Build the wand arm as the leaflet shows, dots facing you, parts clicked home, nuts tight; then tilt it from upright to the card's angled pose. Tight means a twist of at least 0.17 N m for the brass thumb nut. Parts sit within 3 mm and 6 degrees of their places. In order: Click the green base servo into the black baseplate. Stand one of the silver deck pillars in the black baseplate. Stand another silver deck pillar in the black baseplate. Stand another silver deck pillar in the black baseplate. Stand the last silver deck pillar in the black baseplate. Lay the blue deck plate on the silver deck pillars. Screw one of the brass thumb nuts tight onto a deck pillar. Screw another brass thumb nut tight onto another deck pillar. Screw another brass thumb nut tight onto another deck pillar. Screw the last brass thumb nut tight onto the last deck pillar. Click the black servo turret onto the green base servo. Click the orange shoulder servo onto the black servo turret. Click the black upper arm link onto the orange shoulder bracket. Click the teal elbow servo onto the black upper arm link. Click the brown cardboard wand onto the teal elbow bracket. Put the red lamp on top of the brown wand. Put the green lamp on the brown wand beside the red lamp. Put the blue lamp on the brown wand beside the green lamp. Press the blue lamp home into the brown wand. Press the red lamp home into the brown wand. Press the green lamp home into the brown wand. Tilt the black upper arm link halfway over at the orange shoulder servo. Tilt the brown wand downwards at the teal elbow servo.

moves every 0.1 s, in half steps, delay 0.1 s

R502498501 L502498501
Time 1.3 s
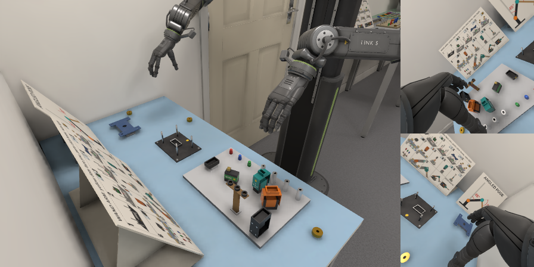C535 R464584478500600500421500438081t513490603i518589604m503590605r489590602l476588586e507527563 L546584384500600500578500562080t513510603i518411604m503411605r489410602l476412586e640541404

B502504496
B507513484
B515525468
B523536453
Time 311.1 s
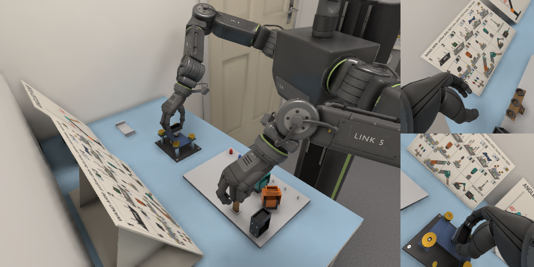C535 R474618431500600500422500438039t513515604i520566605m505566605r491535547l482535543e502547517 L516601337500600500596500529032t513483605i520438605m505438605r491466556l482467550e610566320

hold
R501500502
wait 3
R503500503
R503504505498498499500
R503508505
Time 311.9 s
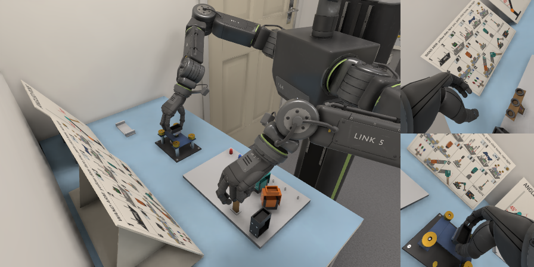C535 R474618431500600500422500438039t513515604i520566605m505566605r491535547l482535543e502547517 L516601337500600500596500529032t513483605i520438605m505438605r491466556l482467550e610566320

R503512503
R501516502
R501518502
R501516502
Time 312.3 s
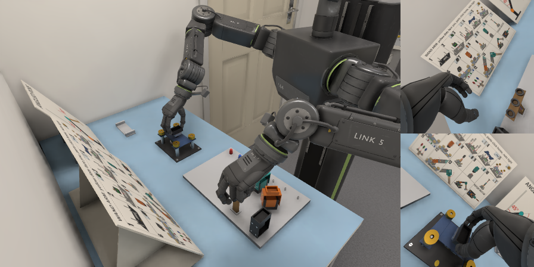C535 R474621432500600499422500437039t513515604i520566605m505566605r491535547l482535543e502549517 L516601337500600500596500529032t513483605i520438605m505438605r491466556l482467550e610566320

R501514502
hold
hold
hold
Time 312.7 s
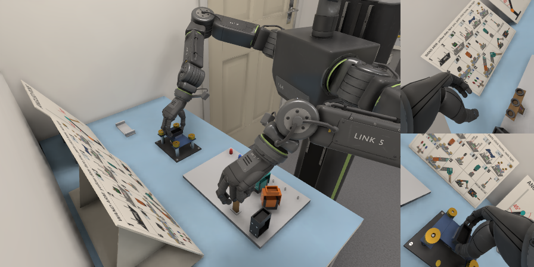C535 R474622432500600499422500437039t513515604i520566605m505566605r491535547l482535543e501550517 L516601337500600500596500529032t513483605i520438605m505438605r491466556l482467550e610566320

R501504502t503521495i499489498m499489497r500501500
R501506502t504530491i499484497m499484495
R501510502t504531490
R501514502t503533489i499482496m500483495
R501518502
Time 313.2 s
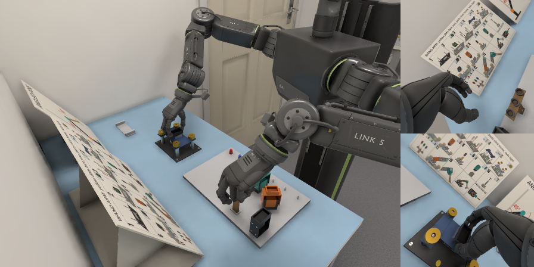C535 R474623432500600499422499437038t513515604i520565605m505565605r491536547l482535543e501550517 L516601337500600500596500529032t513483605i520438605m505438605r491466556l482467550e610566320

R501522502
hold
R501518502
R501510502
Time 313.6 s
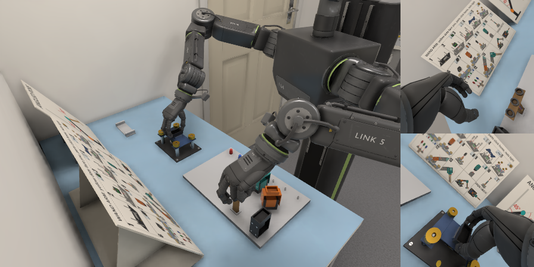C535 R474623432500600499422499437038t513515604i520565605m505565604r491536547l482535543e501551517 L516601337500600500596500529032t513483605i520438605m505438605r491466556l482467550e610566320

R501500502
R501494502e502488499
R503488503
hold
hold
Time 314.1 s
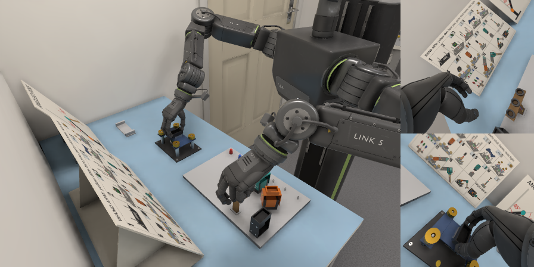C535 R474623432500600499422500437038t514515604i520565605m505565605r491536547l482535543e501550517 L516601337500600500596499529032t513483605i520438605m505438605r491466556l482467550e610566320

Rt502532490i498484497m499484496
hold
Rt502529491m500485496
Rt502527492i499484497
Rt501514497i500492499m500492498 L506490500
R502492501t500501500i499500500m499500500 L514478494
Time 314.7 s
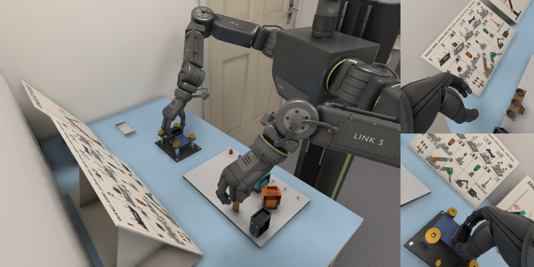C535 R474623432500600499422500437038t513515605i520566605m505566606r491536547l482535543e501550517 L516601337500600500596500529032t513483605i520438605m505438605r491466556l482467550e610566320

Rt500499500i500501500m499501500 L532468482
Rt500499500i500502500m500502500 L555464466
R501494502t500499500i500502500m500502500 L574470452
R501490502t500498500i500503500m500502500 L584482445
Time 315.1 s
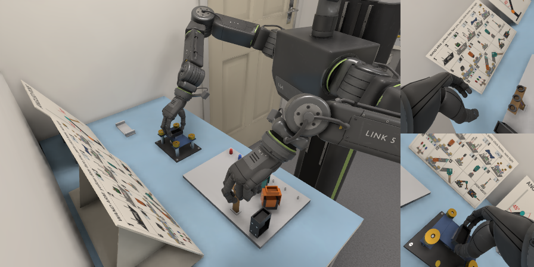C535 R474622432500600499422500437042t513513605i520568605m505568606r491536547l482535543e501549517 L520597334500600500596500529032t513483605i520438605m505438605r491466556l482467550e614566320

R501478502t500491500i500508500m500507500r500500501l500499503 L579498447
R501462502i500507500r500497503 L564510458
R507454496500496500500t499494500i500503500m500503500r500498505l501498505 L544518471
R519454485500490500500i500499500r500499503 L525520486e524516511
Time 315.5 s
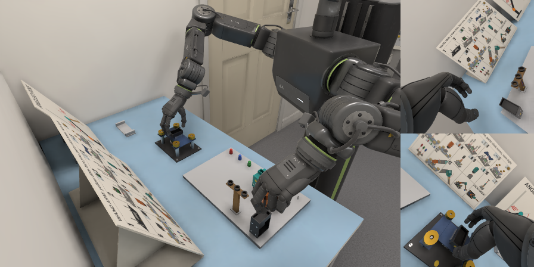C535 R474619432500600499422500437055t513506605i520575606m505573606r491535549l481534545e502548517 L532596326500600500596500529032t513483605i520438605m505438605r491466556l482467550e627570323

R538460461500482500500r500500502l500500502 L512518495
R562468434500474500500t500501500r500500502l500500501e497474451
R580474414500470500500l500500502e494476432
R592480403500468500500r500500502e494478419
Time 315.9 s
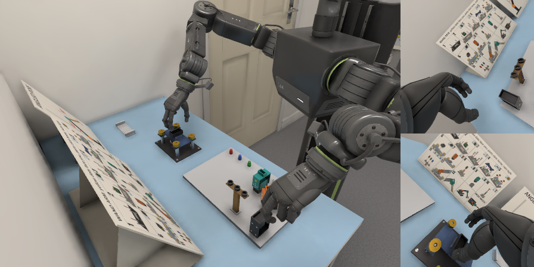C535 R479612426500600499428500431057t512504605i520574606m505573606r491534552l482533548e503544515 L535599324500600500596500529032t513483605i520438605m505438605r491466556l482467550e631572325

R596484400500468500500r500500502e495486413
R598488401500468500500e498488412
R598492401500468500500e501492407
R596494400498468499500e504496404
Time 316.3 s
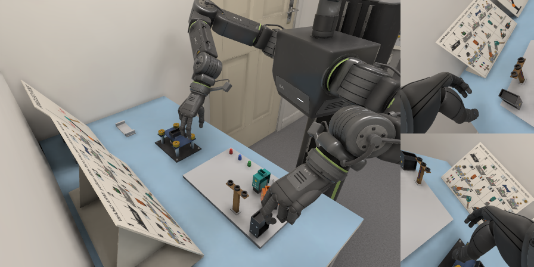C535 R493609410500600500441500419056t513505605i520574606m505573606r491534555l482533550e502541501 L536599323500600500596500529032t513483605i520438605m505438605r491466556l482467550e631572325

R596496400498468499500e509500401
R596496400498466499500e513504400
R596498400498466499500e518508399
R596498400498466499500
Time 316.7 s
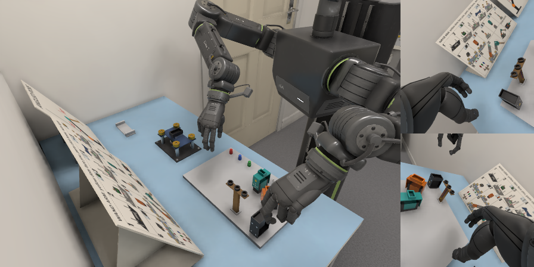C535 R509609393500600500457500410056t513505605i520574606m505573606r491534555l482533550e503540485 L535599324500600500596500529032t513483605i520438605m505438605r491466556l482467550e631572325

R596500400498468499500e522532398
R597502398498468499500e517560401
R597504398498468499500e517588403
R596508400498468499500e521608404
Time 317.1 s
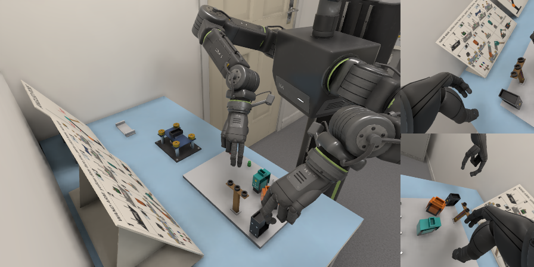C535 R524609377500600500474501403056t513505605i520574606m505573606r491534555l482533550e507544468 L536599323500600500596500529032t513483605i520438605m505438605r491466556l482467550e631572325

R587512410498470501500e526610414
R570516426498472501500e531594426
R549520451498478501500e524574453
R526522474e516546471
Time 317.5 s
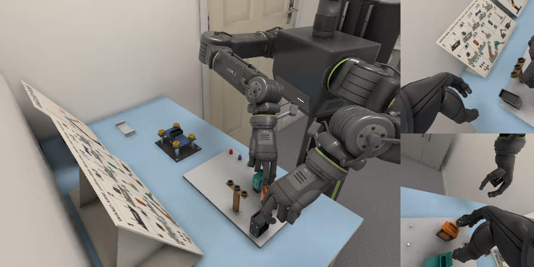C535 R539610361500600501492501400056t513505605i520574606m505573606r491534555l482533550e510560454 L535599323500600500596500529032t513483605i520438605m505438605r491466556l482467550e631571325

R510518493
hold
hold
R499500502
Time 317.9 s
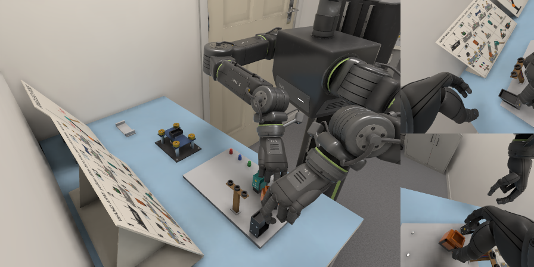C535 R542614358500600500497500400056t513505605i520574606m505573606r491534555l482533550e512565450 L535599324500600500596500529032t513483605i520438605m505438605r491466556l482467550e631572325

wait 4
L501498504
R501498504
hold
hold
hold
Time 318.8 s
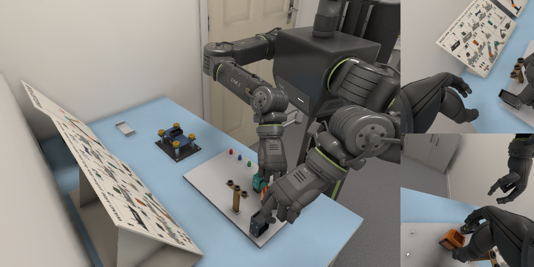C535 R542614358500600500497500400056t513505605i520574606m505573606r491534555l482533550e512566451 L535599324500600500596500529032t513483605i520438605m505438605r491466556l482467550e631572325

R501522502t500501500i500498500m501497500e501528496
R502542501t500507500i500493500m501495500e503554497
R502542501t500509500i500490500m500495500
R500528500i500496500m500494500 L499498502
R501532502500500500500t500503500i500496500m500495500e504538499
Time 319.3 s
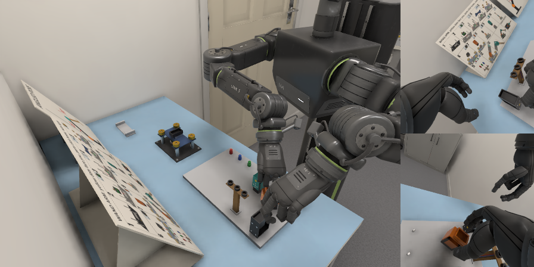C535 R542619358500600500497500400046t513510605i520568606m506569606r491534555l482533550e512571451 L535599324500600500596500529032t513483605i520438605m505438605r491466556l482467550e631571324

R501544502t500501499i500497499m500497499e506554500
R501550502t501512498i500491499m500493498r500500499l501500499e505558504
R501544502t500502499i500498499m500498499r500500501l501500500e508554502
R501528502t500499500i500502500m500501500e506534502
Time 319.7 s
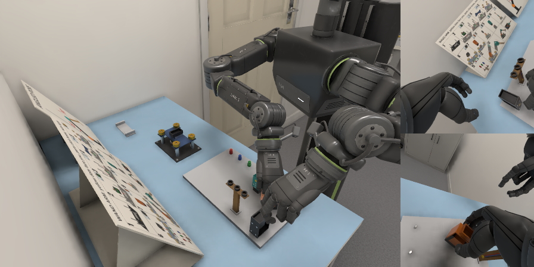C535 R542625358500600500497500400035t513516604i520562605m505564605r491534555l482533550e513578451 L535599324500600500596500529032t513483605i520438605m505438605r491466556l482467550e631571324

Rm500503501r500500501
hold
hold
hold
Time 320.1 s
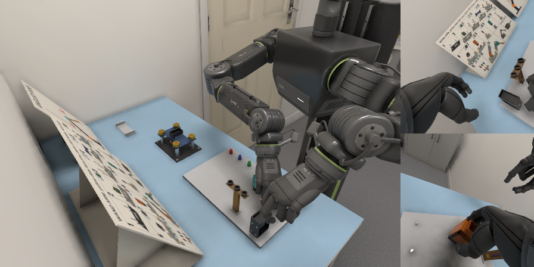C535 R542628358500600500497500400037t513515604i520564605m505564605r491534555l482533550e513582451 L535599324500600500596500529032t513483605i520438605m505438605r491466556l482467550e630571324

Rt500505501i500496501m500495500
hold
Rt500505500i500495500m500495500
Rt500506500i500494500m500495500
Rt500506500i500493500m500495500
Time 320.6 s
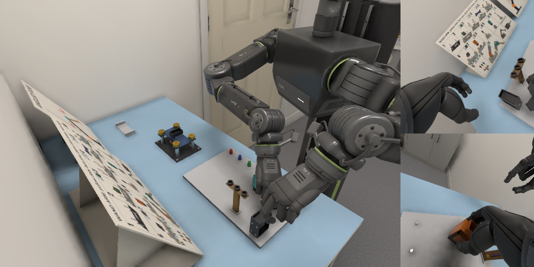C535 R542628358500600500497500400027t513520605i520559606m505559605r492534555l482533550e513583451 L535599324500600500596500529032t513483605i520438605m505438605r491466556l482467550e630572324

Rt500505500m500494500
Rt500505500i500493500m500494500
Rt500501500i500498500m500494500
Rt500506498i500496498m500498498
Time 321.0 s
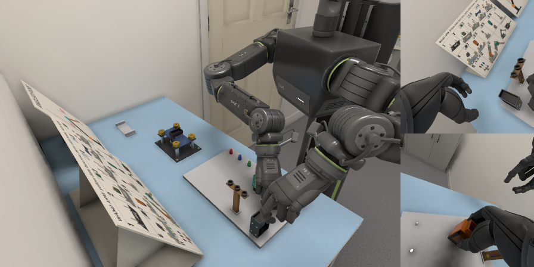C535 R542628358500600500497500400017t513524605i520554606m505554606r492534555l482533550e513583451 L535599324500600500596500529032t513483605i520438605m505438605r491466556l482467550e630572324

Rt501513496i499493497m500495497r500500498l500500498
Rt502520493i499491497m499493496
Rt502520493i498491497m499492497r500500498
R501496502r500500498l501500498
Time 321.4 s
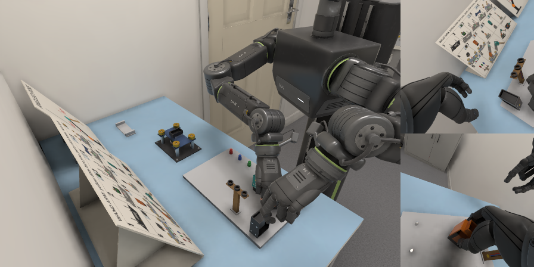C535 R542628358500600500497500400015t513525605i520553605m505553605r492534554l482533548e513583451 L535599324500600500596500529032t513483605i520438605m505438605r491466556l482467550e630572324

R501488502i498490497r500500498
R501474502r500500498l501500498
R501458502r500500498l500500498
R501446504
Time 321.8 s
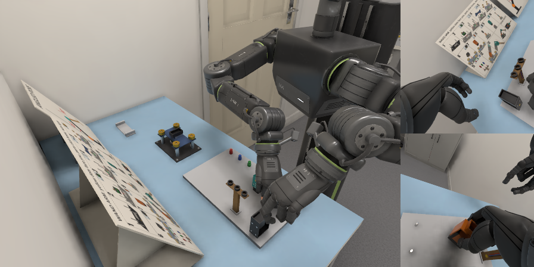C535 R542627358500600500497500400015t513525604i519553606m505553605r492534552l483533546e513582451 L535599324500600500596500529032t513483605i520438605m505438605r491466556l482467550e630572324

R499438504t501518494r500500498l500500498
R495436509500506500500
R490430514500516500500e490444506
R483428522500528500500r500501498l500501499e487426509
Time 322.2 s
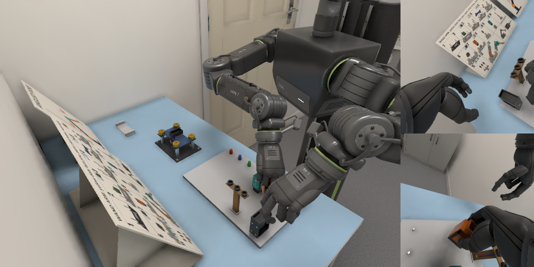C535 R541617358500600500496500400015t513525604i520553606m505553605r492534550l482533544e512578451 L535599324500600500596500529032t513483605i520438605m505438605r491466556l482467550e630572324

R477428529500540500500e487410515
R471434536500546500500e487412523
R463442542500550500500e490408528
R460448547500550500500e494412529
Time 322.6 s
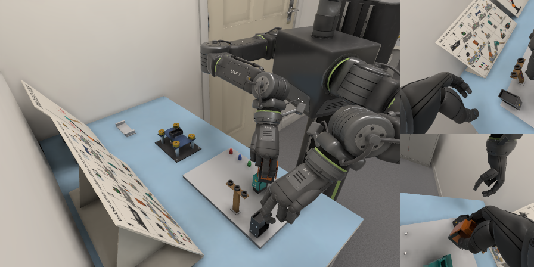C535 R537606363500600500475500403015t513525604i520553606m505553605r492535548l482534544e510565454 L535599324500600500596500529032t513483605i520438605m505438605r491466556l482467550e631571324

R455454550500550500500r500501499l500501499e492426535
R454458554500548500500e497428534
R451464555500548500500e499436535
R451470557502550501500e500436535
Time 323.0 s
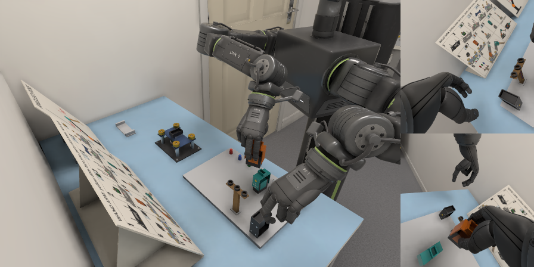C535 R530599371500600499449499414015t513525604i520553606m505553605r492535547l482535543e509552459 L535599324500600500596500529032t513483605i520438605m505438605r491466556l482467550e631572324

R450474559502550501500e505438533
R448478560502550501500e505446533
R448480560502550501500e503454532
R448484560502550501500e510450532
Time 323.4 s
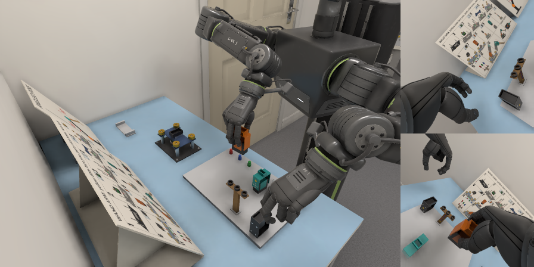C535 R522595380500600499427500432015t513525604i520553606m505553605r492536547l482535543e509542465 L535599324500600500596500529032t513483605i520438605m505438605r491466556l482467550e631572324

R448486560502550501500e519438530
R447490562502550501500e528430527
R447492562500550500500e535426524
R445494562500550500500e538430519
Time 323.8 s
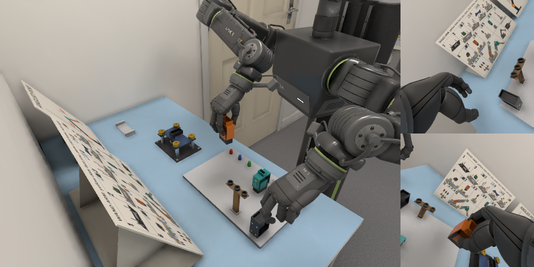C535 R513593389500600500411500454015t513525604i520553606m505553605r492536547l482535543e511533471 L535599324500600500596500529032t513483605i520438605m505438605r491466556l482467550e631572324

R445496562500550500500e542434514
R445496562502550501500e537448510
R445498562502550501500e524468511
R448500560502550501500e516478509
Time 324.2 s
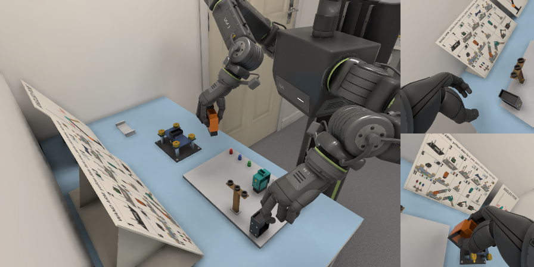C535 R504593399500600499402500481015t513525604i520553606m505553605r492536547l482535543e517522474 L535599324500600500596500529032t513483605i520438605m505438605r491466556l482467550e631571324

R448504560502550501500e517480505
R448506560501550502500e513484504
R448508560501550502500e505492505
R448510560499548502500e496502507
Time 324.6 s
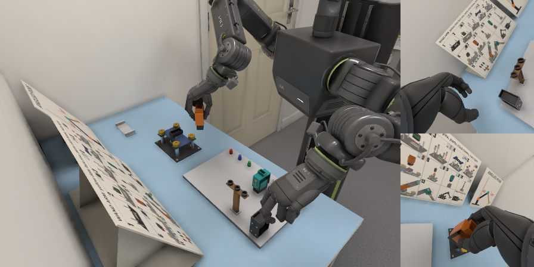C535 R495594408500600500400500509015t513525604i520553606m505553605r492536547l482535543e520518476 L535599324500600500596500529032t513483605i520438605m505438605r491466556l482467550e630572324

R448512560500548500500e490508507
R448516560500550500500e488510505
R448518560502550501500e497504495
R450522559502550501500e501504488
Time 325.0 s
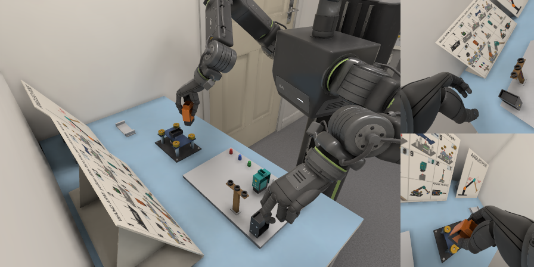C535 R486596418500600499407501536015t513525604i520553606m505553605r492536547l482535543e519519477 L535599324500600500596500529032t513483605i520438605m505438605r491466556l482467550e631572324

R451524557501550502500t500518494r499501499e497508489
R453530555501550502500e486520490
R454538552499550502500e478530490
R463544544500546500500e477534485
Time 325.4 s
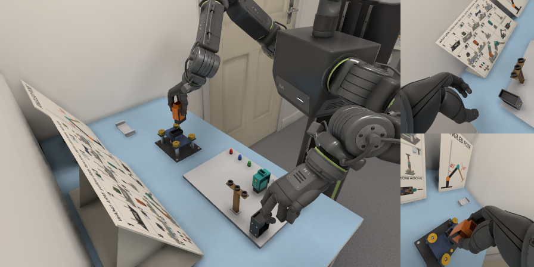C535 R478601427500600500420500561015t512525604i519553606m505553605r491536547l482535543e518520476 L535599324500600500596500529032t513483605i520438605m505438605r491466556l482467550e631572324

R475542530500542500500
R488538520500532500500
R495532509
R498526506
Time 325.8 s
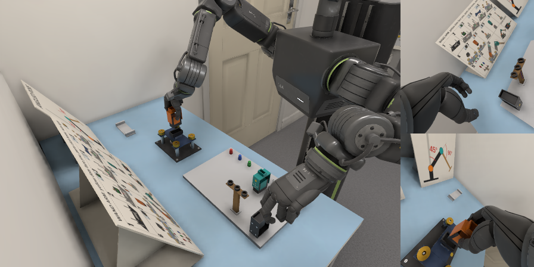C535 R474608431500600500436500577015t512525604i519553606m505553605r491536547l482535543e514525474 L535599324500600500596500529032t513483605i520438605m505438605r491466556l482467550e631572324

R501520504
R501514502
hold
hold
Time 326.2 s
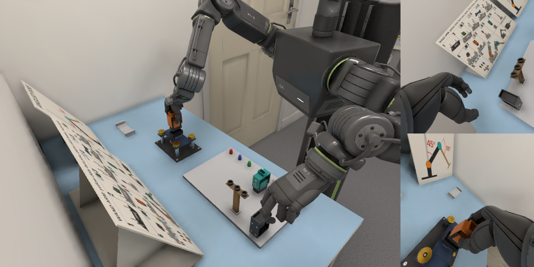C535 R474611431500600500437500578015t512525604i519553606m505553605r491536547l482535543e513527473 L535599324500600500596500529032t513483605i520438605m505438605r491466556l482467550e631572325

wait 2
R501500502501502502500
R501502502e495510496
R499506502e492514498
R499510502
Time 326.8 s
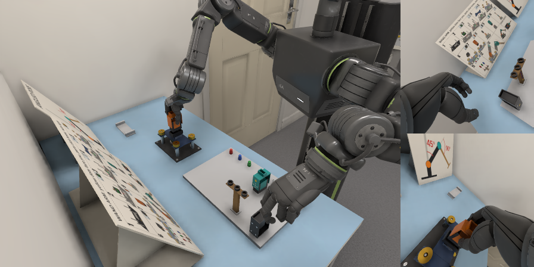C535 R474611431499600501438499578015t512525604i519553606m505553605r491536547l482535543e513528472 L535599324500600500596500529032t513483605i520438605m505438605r491466556l482467550e631572324

R499516502
R501518502
R501520502
R501518502
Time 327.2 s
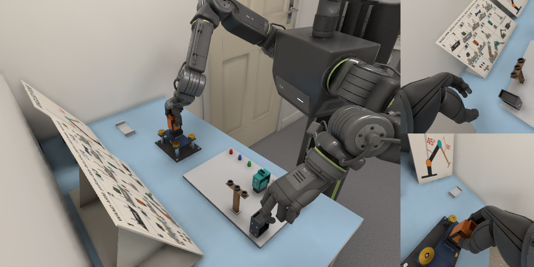C535 R473614431499600501438499578015t512525604i519553606m505553605r491536547l482535543e512530472 L535599324500600500596500529032t513483605i520438605m505438605r491466556l482467550e631572324

R501514502
hold
hold
hold
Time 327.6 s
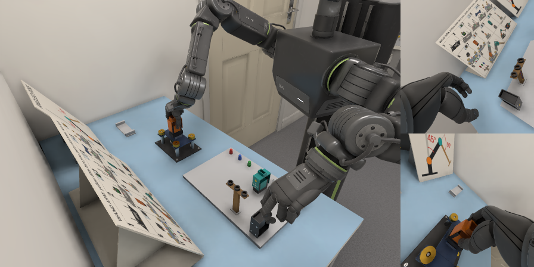C535 R474616431499600501438499578015t512525604i519553606m505553605r491536547l482535542e511531472 L535599324500600500596500529032t513483605i520438605m505438605r491466556l482467550e631572324

Rt502522492i499488496m500490496
R501506502t504530486i498484493m500486493
R501510502t504531485i498483493
R501516502t504532485i497483493m499485493e490516499
R500520500e490518499
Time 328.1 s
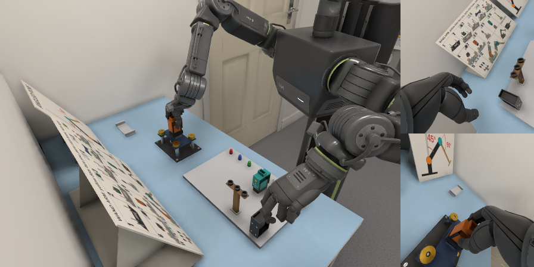C535 R474616432499600501438499579014t512526604i520552605m506552605r491536547l482535542e511531472 L535599324500600500596500529032t513483605i520438605m505438605r491466556l482467550e630572324

R500522500
R500522500
R500520500
R500514500
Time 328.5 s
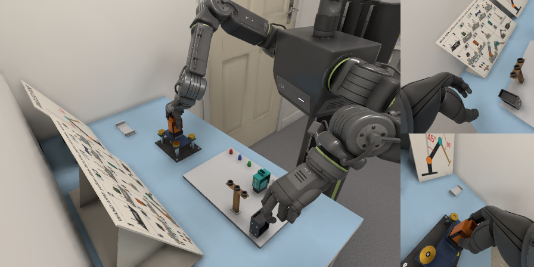C535 R474616432499600502438498578014t513525604i520552605m506552605r491537547l482535542e510532472 L536599324500600500596500529032t513483605i520438605m505438605r491466556l482467550e630571324

R500504500
R500498500
R502492501
R501490502
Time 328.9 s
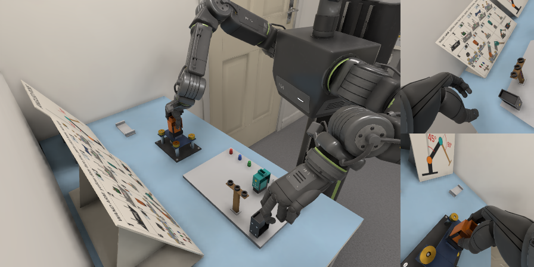C535 R473616431500600501438499578014t512525604i519552605m506552605r491537547l482535542e510532472 L535599324500600500596500529032t513483605i520438605m505438605r491466556l482467550e630572324

R501492502499500502500
hold
hold
hold
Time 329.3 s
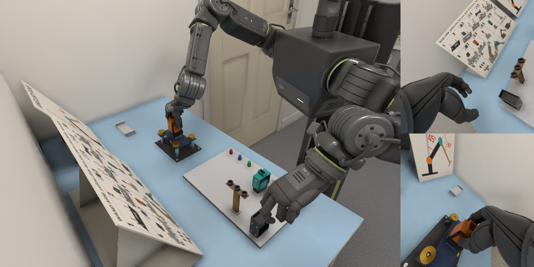C535 R473616431499600501438498578014t512525605i519552605m506552605r491536547l482535542e510532473 L535599324500600500596500529032t513483605i520438605m505438605r491466556l482467550e631572324

Rt503525490i498487496m499489495
Rt501509498i500496499m499496499
Rt500499500i500501500m500501500
Rt500499500
Rt500499499i500502499m500502499
Rt500498500i500502500m500502500
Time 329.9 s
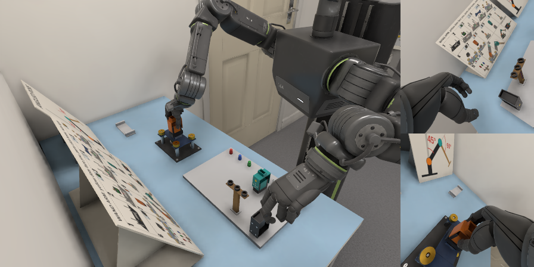C535 R473615431499600501438498578019t512523605i520554606m506554606r491536547l482535542e511532473 L535599324500600500596500529032t513483605i520438605m505438605r491466556l482467550e631572324

Rt500495500i500506500m500505500r500499501l500500501
Rt500492500i500508500m500508500
Rt500494500r500498505l500499503
Rr500499503l501498505
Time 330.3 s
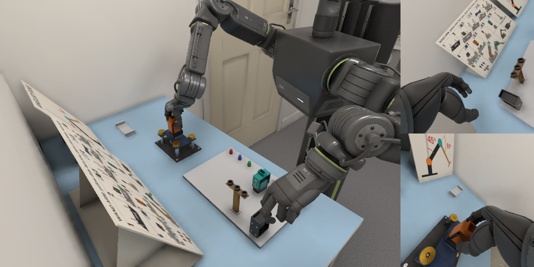C535 R473615431499600501438498578031t512517605i520561605m506560605r491535548l481535543e511532473 L535599324500600500596500529032t513483605i520438605m505438605r491466556l482467550e631572324

Rm499501500r500499506l500499504
Rl500500502
Rt501500500r500499504l500500501
Rr500500502l501500501
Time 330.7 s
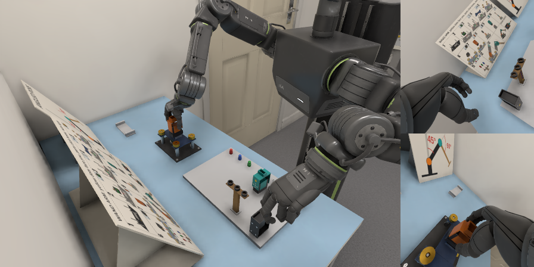C535 R473615431499600501438498578035t512515605i520563605m505563605r491534554l481534548e511532473 L535599324500600500596500529032t513483605i520438605m505438605r491466556l482467550e631572324

R501498502r501500502
R501492502l500500501
R501484502l500500501
R502470501e510482501
R502458501l501499501e516474500
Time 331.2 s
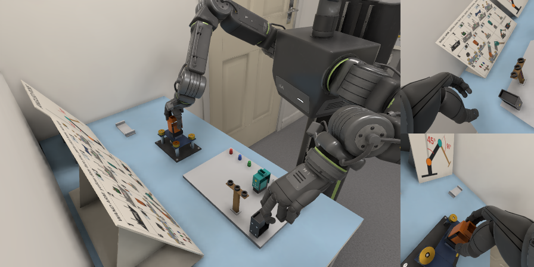C535 R473614431499600501438498578035t513515605i520563605m505563605r492534556l482533549e511531473 L535599324500600500596500529032t513483605i520438605m505438605r491466556l482467550e631572324

R502462501e515476498
hold
Rr499500499
hold
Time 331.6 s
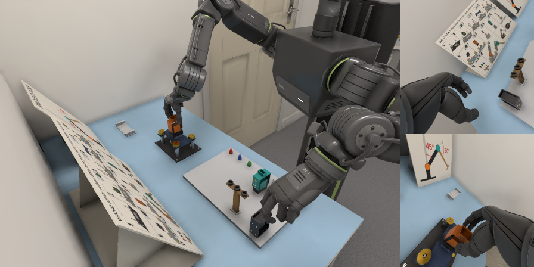C535 R474609431499600501438498578035t513515605i520563605m505563605r492534556l482533550e513527473 L535599324500600500596500529032t513483605i520438605m505438605r491466556l482467550e631571324

hold
R501494502 L501492502
R501482502e501484498 L501480502e498486499
R501462502e501466498 L501462502e498466499
R501444502e500450500 L501444502e498450499
